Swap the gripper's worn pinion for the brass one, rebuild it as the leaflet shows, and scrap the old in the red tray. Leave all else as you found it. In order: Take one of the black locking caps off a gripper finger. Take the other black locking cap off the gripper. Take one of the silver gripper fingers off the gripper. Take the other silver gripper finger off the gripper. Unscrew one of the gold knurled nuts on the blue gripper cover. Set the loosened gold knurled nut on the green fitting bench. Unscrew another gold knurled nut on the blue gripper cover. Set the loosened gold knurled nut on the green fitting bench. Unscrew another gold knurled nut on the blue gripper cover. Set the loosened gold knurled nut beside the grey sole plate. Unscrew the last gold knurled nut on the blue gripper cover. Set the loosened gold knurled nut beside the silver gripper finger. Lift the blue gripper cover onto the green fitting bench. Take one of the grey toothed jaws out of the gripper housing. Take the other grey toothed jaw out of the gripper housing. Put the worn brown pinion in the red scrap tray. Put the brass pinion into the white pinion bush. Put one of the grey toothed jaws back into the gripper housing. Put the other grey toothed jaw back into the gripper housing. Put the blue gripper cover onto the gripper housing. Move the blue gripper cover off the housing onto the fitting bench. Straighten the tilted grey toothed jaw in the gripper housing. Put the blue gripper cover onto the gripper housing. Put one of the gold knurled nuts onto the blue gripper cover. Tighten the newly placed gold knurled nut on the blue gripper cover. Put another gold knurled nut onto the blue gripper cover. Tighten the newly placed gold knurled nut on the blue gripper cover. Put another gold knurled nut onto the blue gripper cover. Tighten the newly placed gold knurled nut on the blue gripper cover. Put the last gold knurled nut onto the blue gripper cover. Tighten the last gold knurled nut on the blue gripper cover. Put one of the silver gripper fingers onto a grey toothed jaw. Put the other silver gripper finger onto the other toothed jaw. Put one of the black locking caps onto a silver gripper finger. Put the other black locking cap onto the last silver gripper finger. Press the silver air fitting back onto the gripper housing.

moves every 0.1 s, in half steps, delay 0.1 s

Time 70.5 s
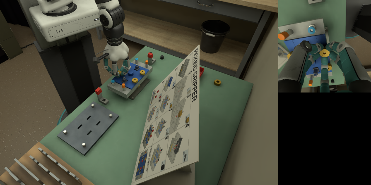C547 R476633413500600500508500600021t500481647i518494647m511515647r489515647l482493648e444476437

R497494500500544500500t500499499i501500499m501500499r500500499
R497492500499572499500t500496499i504499499m503502499r498503499l496499499
R499494501499590499500i504499499m503503499r497503499
R499498501500598500500t500497500i503499500l497499500
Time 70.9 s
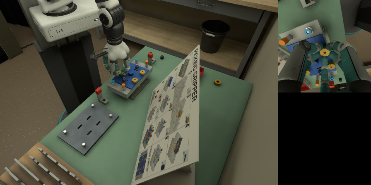C547 R476632413500600500536500593024t500480646i519494646m512516647r488517647l481493647e443476437

R497498500501600499500m501502500
R497498500501600499500r500500501
R497498500500602500500
R497498500500602500500
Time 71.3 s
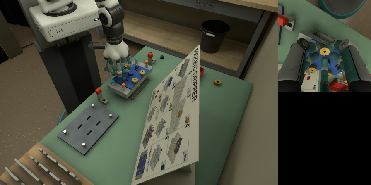C547 R476632413500600500590500543031t500477646i522493646m514519646r486519646l478492646e443476437

R497498500500600500500
R497500500500600500500
R497500500500602500500
R497498500500602500500
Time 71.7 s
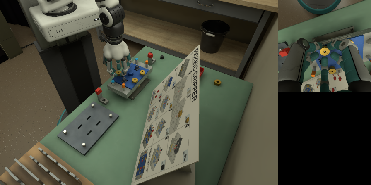C547 R476632413500600500597500476030t500477646i522493646m514519646r486519647l478492646e443476438

R497498500500600500500
R497498500501600499500
R497498500501602499500
R497498500500602500500
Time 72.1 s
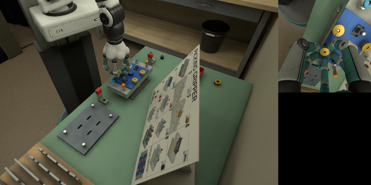C547 R476632413500600500544500410030t500477646i522493646m514519646r486519647l478492646e443476437

R499500501500600500500
R499500501500600500500
R499498499500600500500
R497498500500600500500
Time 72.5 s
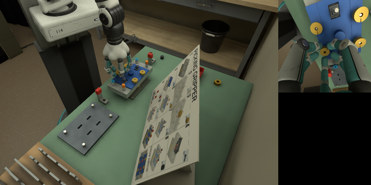C547 R476632413500600501477500403030t500477646i522493646m514519646r486519647l478492646e443476437

R497500500500602500500
R497500500500602500500
R497502500500600500500
R497504500499600501500
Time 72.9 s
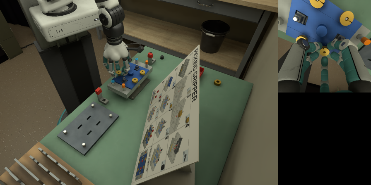C547 R476632413500600501410500456030t500477646i522493646m514519646r486519647l478492646e443476437

R497504500499594501500t500502500i498500500m499498500r502496499l503501500
R499502501499582499500t500504501i497501501m498497501r503495500l504502501
R499500501499556499500i496501501l504502500
R497498500500524500500t500504500i496501500m497496500r503496500l505502500
